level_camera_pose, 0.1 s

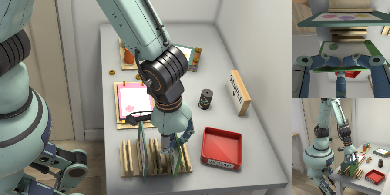R 120 650 483, 23 97 4, 38 -12 91, 7, tips 0 -14 133, 12 6 133, -8 4 146. Base. Camera 1558, 5 72 70, 100 -7 0
R530662371523597504538488591007t500500500i500500500m500500500 B500500500

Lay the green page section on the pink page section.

R530655373533594505536483592008t500501499i499501500m519491487
